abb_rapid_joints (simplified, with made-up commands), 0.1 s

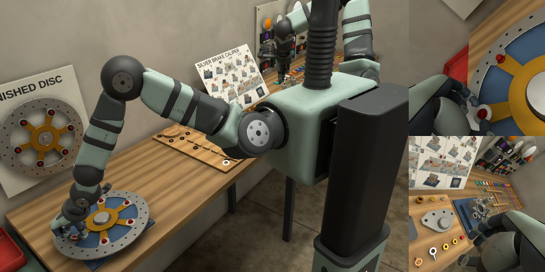R joints 159 25 29 122 67 -11 32, 454 -297 1072, 0 0 -100, 62 -79 0, 23, tips 13 21 104, 20 58 105, 5 57 105, -9 34 55. L joints 149 42 -57 107 -18 12 -17, 314 622 888, -1 0 -100, -71 -71 1, 14, tips 13 -17 91, 15 -51 92, 5 -38 54, -8 -35 48. Torso joints 724. Base. Camera -409 618 1511, 75 -45 -49, -55 -83 -8
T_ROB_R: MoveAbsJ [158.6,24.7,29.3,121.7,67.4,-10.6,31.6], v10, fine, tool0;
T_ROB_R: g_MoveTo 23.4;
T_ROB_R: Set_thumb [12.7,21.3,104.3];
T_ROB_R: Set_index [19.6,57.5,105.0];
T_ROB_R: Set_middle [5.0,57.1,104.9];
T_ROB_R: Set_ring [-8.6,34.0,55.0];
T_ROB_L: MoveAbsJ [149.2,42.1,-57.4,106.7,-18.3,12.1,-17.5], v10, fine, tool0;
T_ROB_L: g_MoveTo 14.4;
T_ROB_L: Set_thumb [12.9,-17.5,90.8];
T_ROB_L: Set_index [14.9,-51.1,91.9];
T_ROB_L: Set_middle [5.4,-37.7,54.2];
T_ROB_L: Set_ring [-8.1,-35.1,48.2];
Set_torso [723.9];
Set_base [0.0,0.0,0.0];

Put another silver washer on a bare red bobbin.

T_ROB_R: MoveAbsJ [158.7,24.7,29.3,121.8,67.5,-10.6,31.7], v10, fine, tool0;
T_ROB_R: g_MoveTo 23.3;
T_ROB_R: Set_thumb [12.0,20.6,104.5];
T_ROB_R: Set_index [19.6,58.4,104.6];
T_ROB_R: Set_middle [5.0,57.7,104.9];
T_ROB_R: Set_ring [-8.6,34.0,54.9];
T_ROB_L: MoveAbsJ [150.5,43.9,-58.8,105.8,-20.6,10.9,-18.1], v80, fine, tool0;
T_ROB_L: g_MoveTo 0.0;
T_ROB_L: Set_thumb [13.8,-19.6,89.2];
T_ROB_L: Set_index [16.4,-46.0,89.5];
T_ROB_L: Set_middle [5.4,-37.8,54.3];
T_ROB_L: Set_ring [-8.1,-35.1,48.1];
Set_base [0.0,0.2,0.0];
